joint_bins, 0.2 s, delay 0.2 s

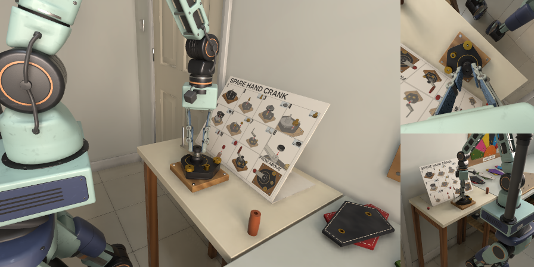R joints 3 20 13 126 -8 34 -43, 404 53 102, 0 0 -100, -86 51 0, 26. Torso joints 351. Base. Camera 88 -520 416, 45 80 -39, 88 -47 5

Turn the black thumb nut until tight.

108 127 107 128 139 127 209 33 128 128 128 128
